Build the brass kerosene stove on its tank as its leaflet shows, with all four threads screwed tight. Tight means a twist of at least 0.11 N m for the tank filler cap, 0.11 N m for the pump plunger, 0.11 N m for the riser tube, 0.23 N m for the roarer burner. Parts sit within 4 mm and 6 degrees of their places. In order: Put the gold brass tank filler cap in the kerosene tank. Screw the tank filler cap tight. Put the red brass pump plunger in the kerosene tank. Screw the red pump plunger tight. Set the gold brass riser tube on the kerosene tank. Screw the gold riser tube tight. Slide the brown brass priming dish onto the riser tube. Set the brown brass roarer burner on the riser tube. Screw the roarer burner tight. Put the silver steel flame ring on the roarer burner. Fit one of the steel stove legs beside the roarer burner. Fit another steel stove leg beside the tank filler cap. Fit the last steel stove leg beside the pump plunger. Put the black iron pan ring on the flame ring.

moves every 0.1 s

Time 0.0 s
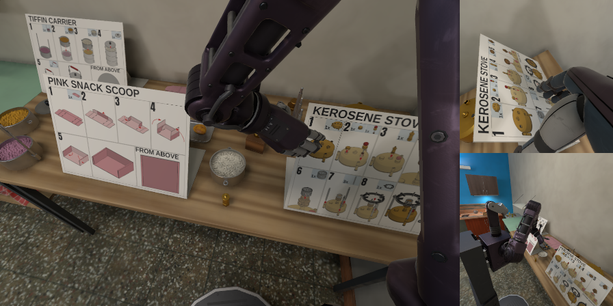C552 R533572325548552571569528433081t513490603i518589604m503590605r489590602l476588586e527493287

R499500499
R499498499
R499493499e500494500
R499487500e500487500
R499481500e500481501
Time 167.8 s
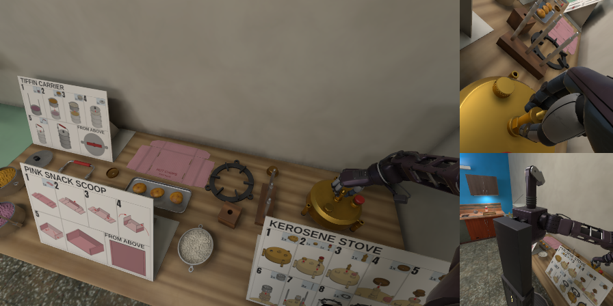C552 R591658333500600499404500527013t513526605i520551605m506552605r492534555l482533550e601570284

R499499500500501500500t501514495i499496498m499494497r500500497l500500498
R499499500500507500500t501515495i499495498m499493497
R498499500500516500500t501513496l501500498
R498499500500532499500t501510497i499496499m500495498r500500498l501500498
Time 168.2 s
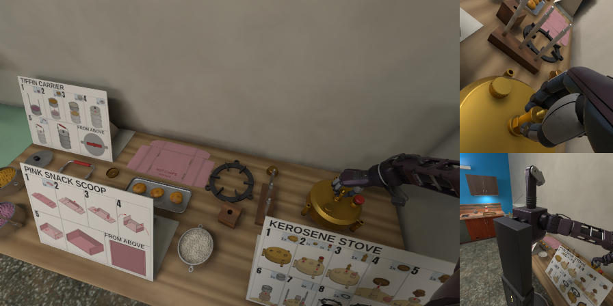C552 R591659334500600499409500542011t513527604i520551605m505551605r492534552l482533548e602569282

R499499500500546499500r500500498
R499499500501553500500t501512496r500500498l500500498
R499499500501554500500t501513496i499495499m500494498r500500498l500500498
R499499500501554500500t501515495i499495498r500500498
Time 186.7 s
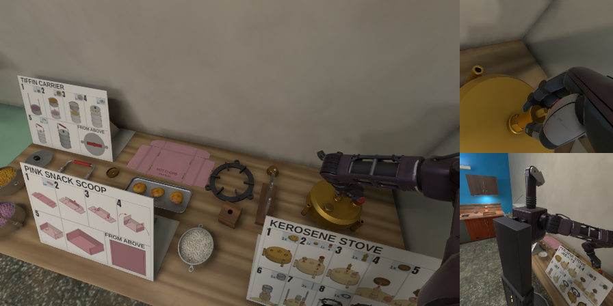C552 R591658333500600500600500508007t508530603i522549604m506551604r491535547l482535543e597571289

Rt510520492i496490496m499490495
Rt504507498i499497499m500496499
Rt500499500i501501500m501501500r500499501
Rt500497500i501503500m501504500
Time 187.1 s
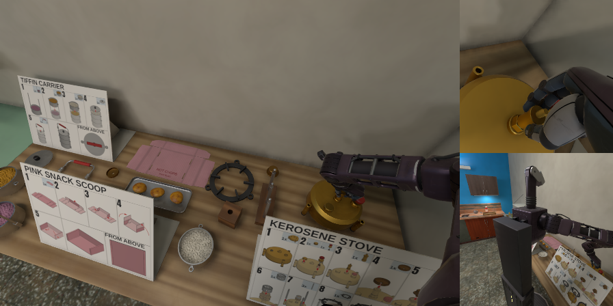C552 R591658334500600500600500508011t507528603i523550604m505552604r492535547l482535542e597570289

Rt501496500i501505500m501506500
Rt504493501i500508501m501508501r500499503l500498502
Rt505492501i498506501m500504501l500499504
Rt504495501l500499503
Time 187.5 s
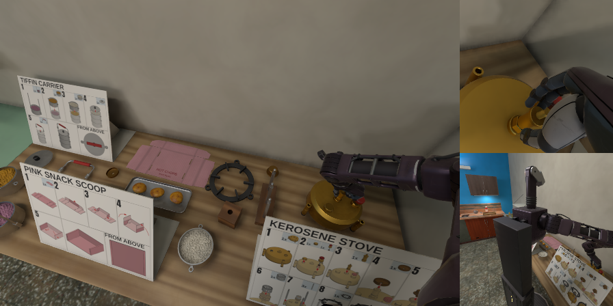C552 R591658334500600500600500507025t511520604i522558605m506559605r492534550l482533545e597570289

Rt502499500i498501500m499499500r500500505l500499505
Rt501501500
R499500499i499500500
Rr500500502
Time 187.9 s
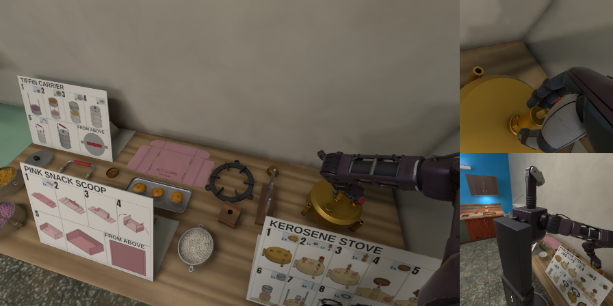C552 R591658334500600500600500507025t512521604i520558605m505558605r492534555l482532549e597571289

Rl501500501
R499497499
R499488499
R499478499e506485498
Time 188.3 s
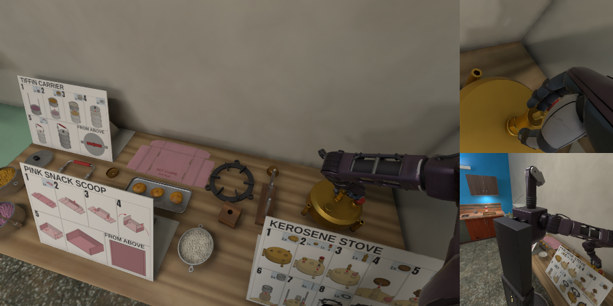C552 R591655333500600500600500507025t512521604i520558605m505558605r492534556l482532550e597570288

R499473499501496500500e510479494
R499473499502491500500t500493500i500507500m500507500e512481490
R498474499502486499500t500481500i500519500m500519500e514485485
R497475499503482499500t500478500i500521500m500521500e514487483
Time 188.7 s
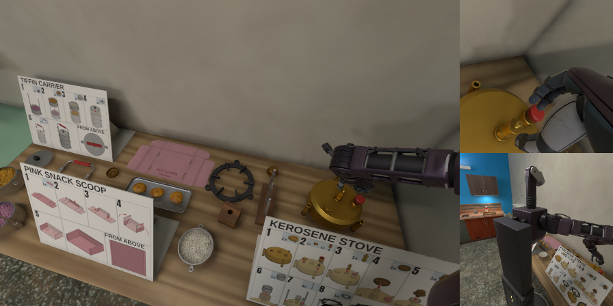C552 R591644333500600503598499522048t512510604i520570606m505570606r492534556l482532550e602562285

R496475500503480499500t500484500
R495476500503480498500
R494477500503480498500i500502500
R492478500503480498500m500501500
